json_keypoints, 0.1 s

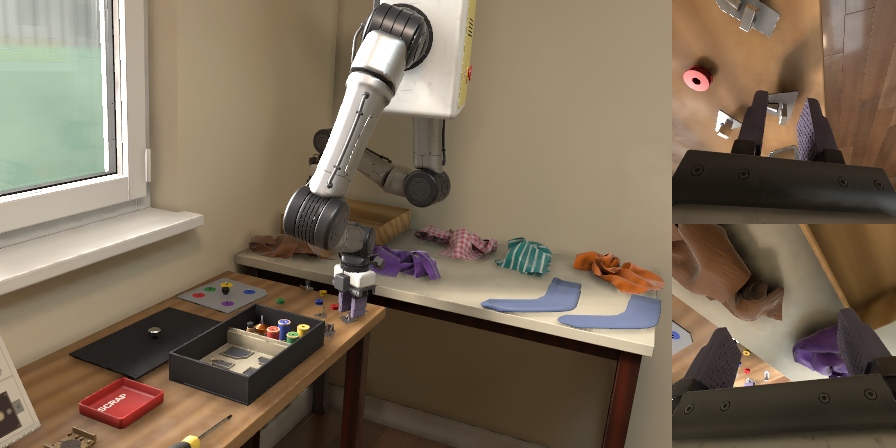R 291 -312 198, 0 0 -100, -62 -78 -1, 94. L 114 74 29, 0 0 -100, -81 58 0, 31. Base. Camera -171 1535 638, 22 -94 -26, -97 -24 6
{"right": {"points": [290.0, -312.9, 317.5, 326.0, -267.7, 197.9, 255.1, -357.0, 197.2]}, "left": {"points": [113.9, 74.0, 149.1, 93.3, 89.0, 29.0, 135.0, 59.2, 29.1]}, "base": [0.0, 0.0, 0.000]}

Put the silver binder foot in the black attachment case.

{"right": {"points": [290.3, -313.0, 317.2, 326.3, -267.8, 197.6, 255.4, -357.1, 196.9]}, "left": {"points": [113.8, 74.0, 144.9, 99.3, 84.4, 24.9, 128.8, 63.4, 25.0]}, "base": [0.1, 0.0, 0.000]}
